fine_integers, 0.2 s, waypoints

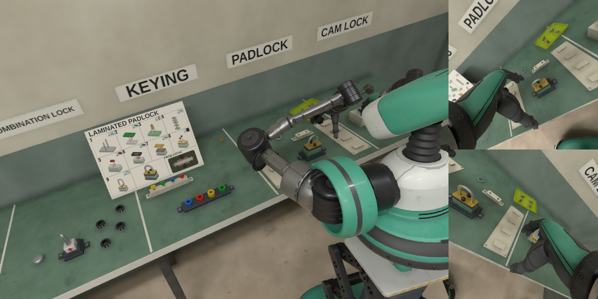R 463 -202 1021, 0 -1 -100, 98 19 0, 82, tips 15 -2 124, 24 95 125, 7 95 125, -10 40 66, -22 39 59. L 430 29 1060, 1 -1 -100, -98 -20 -1, 96, tips 15 12 123, 24 -104 125, 6 -107 125, -10 -41 66, -22 -40 59. Camera -357 510 1701, 78 -9 -62, -22 -97 -13
46294,-20247,102108,20008,24184,-108,8202,1507,-180,12437,2400,9504,12504,672,9540,12523,-976,4018,6568,-2169,3897,5933,42995,2900,105993,-24319,19873,-143,9600,1504,1237,12278,2408,-10447,12475,603,-10660,12500,-971,-4054,6575,-2158,-3950,5923

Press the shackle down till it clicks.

done
